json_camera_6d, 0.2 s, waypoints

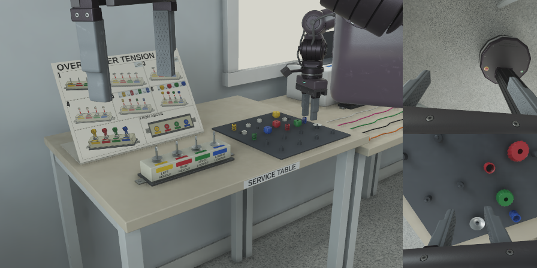R 346 -63 1293, 3 94 34, -28 -32 91, 40. L -69 -62 428, 3 94 34, 43 -32 84, 110. Base. Camera 1308, -3 -94 -34
{"right": {"position": [0.346, -0.063, 1.293], "rotation": [-0.959, 0.125, -0.256, -0.283, -0.317, 0.905], "gripper": 0.040}, "left": {"position": [-0.069, -0.062, 0.428], "rotation": [-0.900, -0.122, 0.419, 0.435, -0.322, 0.841], "gripper": 0.110}, "base": [0.000, 0.000, 0.000]}

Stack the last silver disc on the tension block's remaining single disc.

{"right": {"position": [0.373, -0.060, 1.312], "rotation": [-0.958, 0.128, -0.255, -0.283, -0.319, 0.904], "gripper": 0.040}, "left": {"position": [-0.068, -0.062, 0.428], "rotation": [-0.900, -0.123, 0.418, 0.435, -0.322, 0.841], "gripper": 0.110}, "base": [0.000, 0.000, 0.000]}
